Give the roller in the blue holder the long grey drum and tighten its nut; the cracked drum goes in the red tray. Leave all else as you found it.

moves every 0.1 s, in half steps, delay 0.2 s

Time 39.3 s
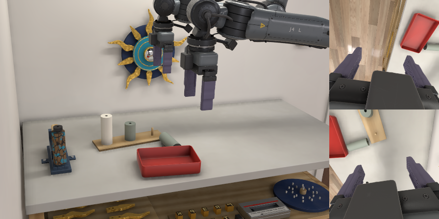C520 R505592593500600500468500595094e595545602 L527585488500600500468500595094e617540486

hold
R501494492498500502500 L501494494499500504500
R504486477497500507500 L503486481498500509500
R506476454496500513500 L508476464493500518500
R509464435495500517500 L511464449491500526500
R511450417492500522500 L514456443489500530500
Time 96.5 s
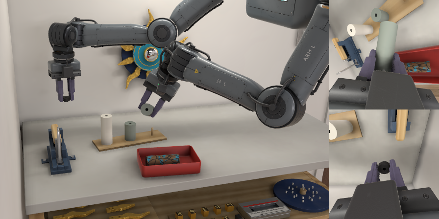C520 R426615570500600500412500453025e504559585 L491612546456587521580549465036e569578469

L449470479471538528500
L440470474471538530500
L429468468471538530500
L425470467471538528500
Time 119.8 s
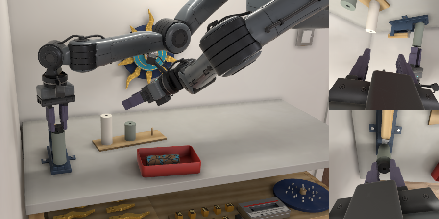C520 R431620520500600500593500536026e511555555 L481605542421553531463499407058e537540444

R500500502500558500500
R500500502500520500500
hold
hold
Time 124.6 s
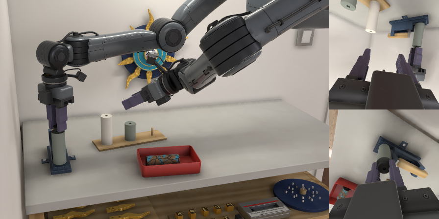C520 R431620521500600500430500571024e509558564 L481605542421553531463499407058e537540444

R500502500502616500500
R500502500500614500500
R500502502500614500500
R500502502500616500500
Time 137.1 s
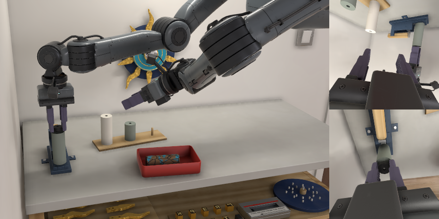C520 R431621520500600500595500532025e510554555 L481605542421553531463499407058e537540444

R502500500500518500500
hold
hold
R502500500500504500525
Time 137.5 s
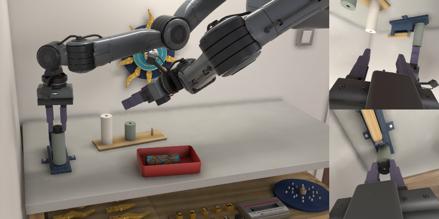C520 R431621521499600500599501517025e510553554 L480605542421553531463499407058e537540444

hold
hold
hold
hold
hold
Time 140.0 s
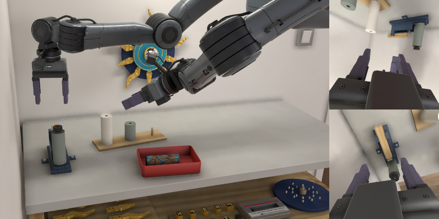C520 R422607540500600500599500515070e505554566 L481605542421553531463499407058e537540444

hold
hold
hold
hold
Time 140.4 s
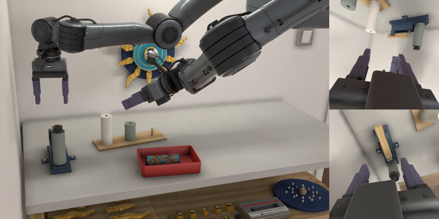C520 R422607540500600500599500515070e505554566 L481605542421553531463499407058e537540444

done
